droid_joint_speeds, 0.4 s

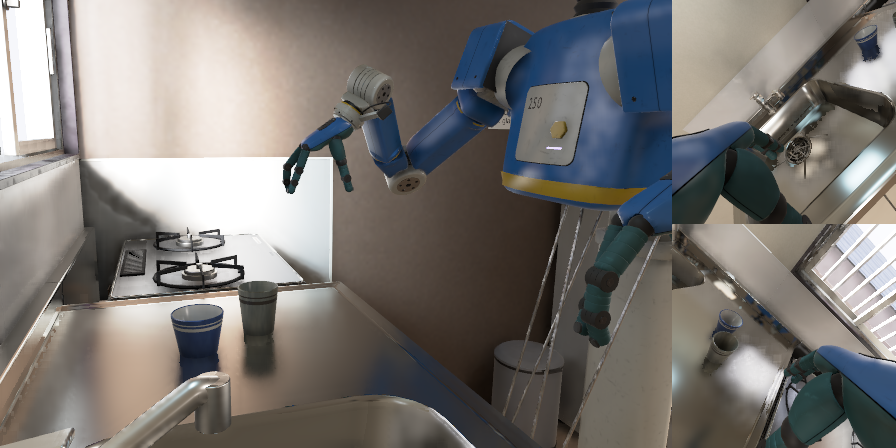R joints 21 44 -13 137 35 -103 44, 475 -199 230, 0 -1 -100, 100 0 0, 96, tips 15 -12 123, 21 106 124, 4 106 125. L joints -19 40 41 129 59 -89 -3, 362 482 195, 0 -1 -100, -100 0 0, 96, tips 15 12 123, 21 -106 124, 4 -106 125. Torso joints 713. Base. Camera 710 802 339, -26 -95 -18, -97 26 1

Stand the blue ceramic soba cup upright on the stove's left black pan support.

[0.08, -0.04, -0.09, 0.01, -0.05, -0.08, 0.05, 0.00, 0.000, 0.000, 0.000, 0.000, 0.000, 0.000, 0.000, 0.000, 0.000, -0.01, -0.01, 0.03, -0.09, 0.04, 0.03, -0.08, 0.00, 0.000, 0.000, 0.000, 0.000, 0.000, 0.000, 0.000, 0.000, 0.000, 0.000, 0.000, -0.004, 0.001]
